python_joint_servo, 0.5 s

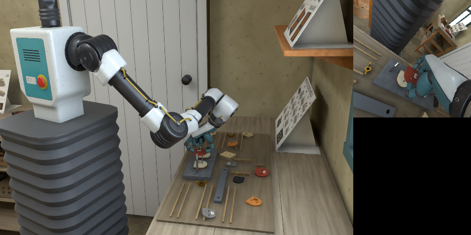R joints 9 39 93 77 -110 -98, 341 -360 888, 0 0 -100, -34 94 0, 29, tips 16 18 107, 16 77 108, 6 45 62, -10 42 56, -22 42 51. Torso joints 440. Base. Camera -781 -1001 1486, 79 52 -32, 54 -84 -4
arm.servo_j([0.157, 0.689, 1.623, 1.345, -1.918, -1.704])
arm.gripper.move(0.029)
arm.move_thumb(0.016, 0.018, 0.107)
arm.move_index(0.016, 0.077, 0.108)
arm.move_middle(0.006, 0.045, 0.062)
arm.move_ring(-0.010, 0.042, 0.056)
arm.move_little(-0.022, 0.042, 0.051)
torso.move(0.440)
base.move(0.000, 0.000, 0.000)

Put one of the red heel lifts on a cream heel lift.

arm.servo_j([0.157, 0.680, 1.601, 1.330, -1.907, -1.720])
arm.gripper.move(0.013)
arm.move_thumb(0.016, 0.024, 0.106)
arm.move_index(0.017, 0.071, 0.107)
arm.move_middle(0.006, 0.044, 0.063)
arm.move_little(-0.022, 0.041, 0.051)
